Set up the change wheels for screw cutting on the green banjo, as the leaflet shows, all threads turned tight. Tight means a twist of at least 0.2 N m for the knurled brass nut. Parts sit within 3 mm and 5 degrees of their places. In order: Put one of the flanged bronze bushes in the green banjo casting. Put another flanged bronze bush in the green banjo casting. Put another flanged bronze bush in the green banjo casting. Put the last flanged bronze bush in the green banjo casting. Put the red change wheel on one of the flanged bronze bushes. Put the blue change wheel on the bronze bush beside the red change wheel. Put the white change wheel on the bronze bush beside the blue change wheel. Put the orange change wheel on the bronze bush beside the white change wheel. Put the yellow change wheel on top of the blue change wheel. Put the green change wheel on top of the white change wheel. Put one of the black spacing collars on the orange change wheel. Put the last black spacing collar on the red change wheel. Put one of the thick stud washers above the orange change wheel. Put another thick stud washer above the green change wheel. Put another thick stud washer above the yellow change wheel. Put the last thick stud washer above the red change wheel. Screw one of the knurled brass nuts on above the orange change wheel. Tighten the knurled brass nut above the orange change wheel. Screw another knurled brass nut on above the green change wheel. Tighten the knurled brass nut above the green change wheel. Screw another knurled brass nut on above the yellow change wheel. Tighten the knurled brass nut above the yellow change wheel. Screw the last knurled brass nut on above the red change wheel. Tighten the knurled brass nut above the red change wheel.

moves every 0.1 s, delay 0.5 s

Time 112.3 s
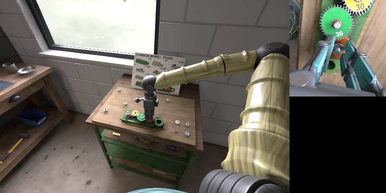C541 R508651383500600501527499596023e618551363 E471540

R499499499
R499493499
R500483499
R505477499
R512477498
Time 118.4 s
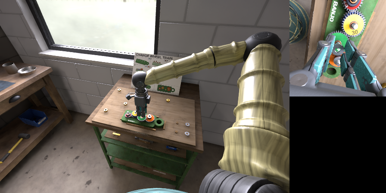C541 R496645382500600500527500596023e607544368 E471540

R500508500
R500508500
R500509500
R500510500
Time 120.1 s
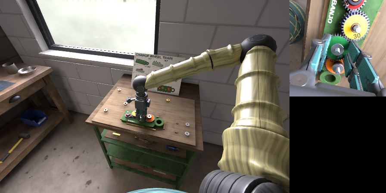C541 R496651382500600500527500596038e605546369 E471540

R536493487
R544499484
R548500482
R548500481
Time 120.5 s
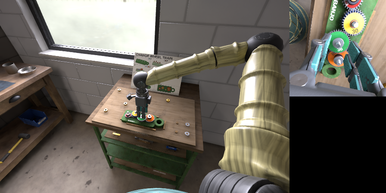C541 R500642381500600500527500596038e611544366 E471540

R546500482
R545500483
R544501484
R543501483
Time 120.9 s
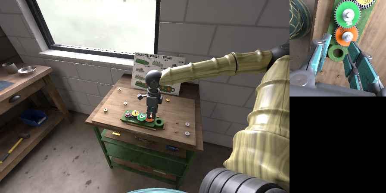C541 R519641374499600500527500596038e632554353 E471540

R544501483e529552450
R545503483e526543446
R545511483e523540443
R538519485e516535450
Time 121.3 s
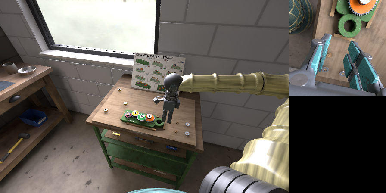C541 R539641367499600500527500596038e652576333 E471540

R523526492e509520468
R512529496
R504519498
hold
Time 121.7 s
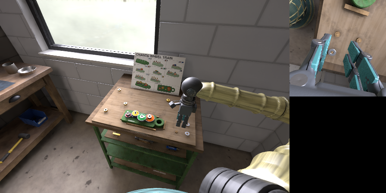C541 R556643360499600500527500596038e665598309 E471540

hold
hold
R500500500
R500500500
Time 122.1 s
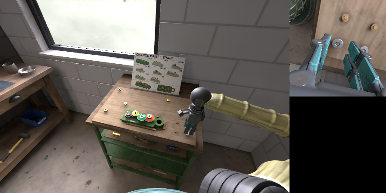C541 R563654358500600500527500596038e668604299 E471540

R499503500
R498511500
R499516501
R500516500
R499512500
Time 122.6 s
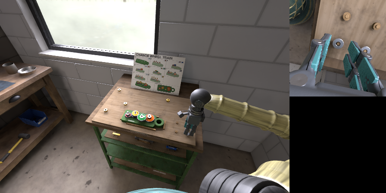C541 R563654358500600500527500596038e668604299 E471540

hold
R500501500
hold
hold
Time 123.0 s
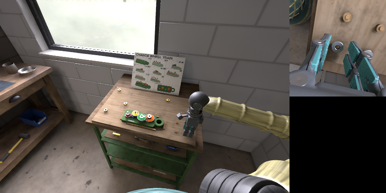C541 R563660358500600500527500596038e667603299 E471540

R499499500500500500479
hold
hold
hold
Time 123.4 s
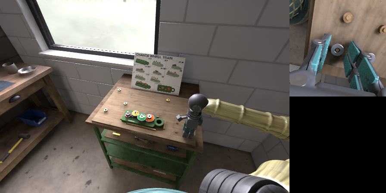C541 R563661358500600500527500596038e668603300 E471540

R500495499
R500486499
R498475500
R494465502
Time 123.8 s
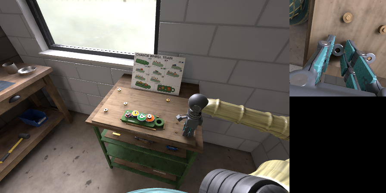C541 R563661358500600500527500596023e668603300 E471540

R486464506
R474471510
R464480515
R458491517
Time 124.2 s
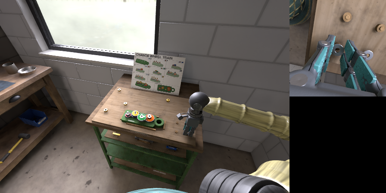C541 R562653358500600500527500596023e667603300 E471540

R456498518
R455499518
R454499519
R453500519
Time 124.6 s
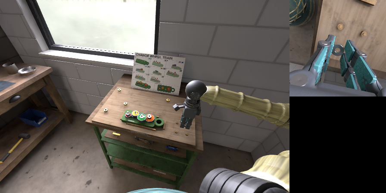C541 R550642364501600500527500596023e662592316 E471540

R451500519e454456544
R450500520e449460542
R450500521
R451500520
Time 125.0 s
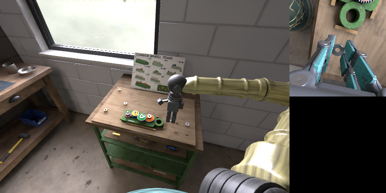C541 R530642372501600500527500596023e647571340 E471540

R451500520
R453500519e449478525
R456502518
R467506513
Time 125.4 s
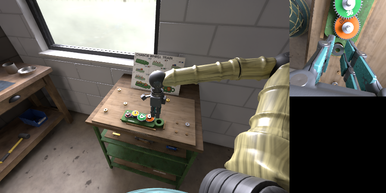C541 R508642381501600499527500596023e625553359 E471540

R479510509
R491508505
hold
R500500499
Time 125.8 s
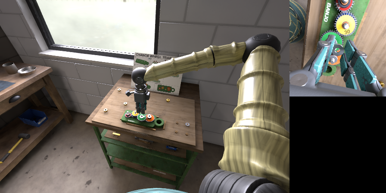C541 R489642389501600500527500596023e602544370 E471540

hold
hold
R500504500
R500507500
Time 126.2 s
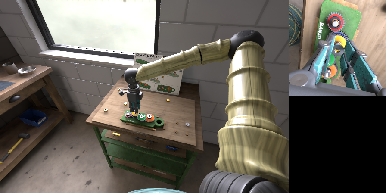C541 R485645390500600500527500596023e595544373 E471540

R499508500
R499508499
R499509499
R500509500
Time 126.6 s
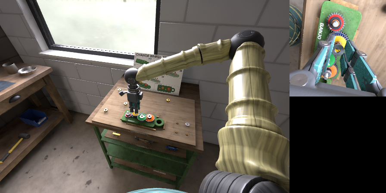C541 R485646390500600500527500596023e596544373 E471540

R500506500
hold
hold
hold
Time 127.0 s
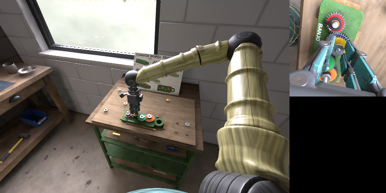C541 R485650390500600500527500596023e594545374 E471540

R500500499500500500515
hold
hold
hold
hold
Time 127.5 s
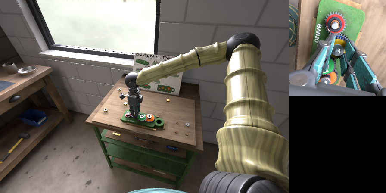C541 R485651390500600500527500596023e594546374 E471540

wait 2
R499500500
R499493500
R500482500
R505476498
R513477496
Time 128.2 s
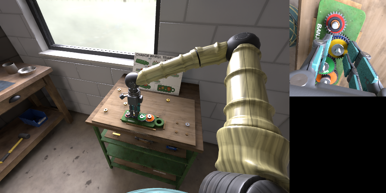C541 R485651390500600500527500596038e594546374 E471540

R526484495
R538492493
R546498491
R550500490
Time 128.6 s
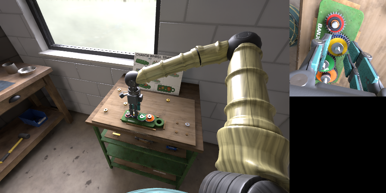C541 R486645390500600500527500596038e597544373 E471540

R551500490e553527469
R551500490
R552500490
R552500489
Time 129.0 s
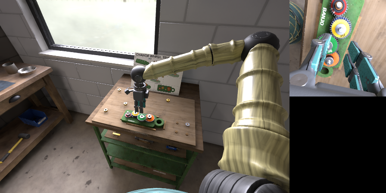C541 R501641387499600500527500596038e614546364 E471540

R552500489
R552500490
R552501490
R551502490
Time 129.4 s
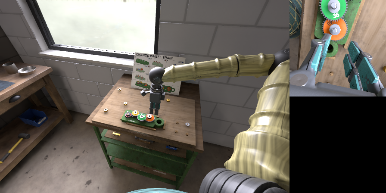C541 R524640383499600500527500596038e638560349 E471540

R548507490e523550451
R542515492
R531524494
R517529497
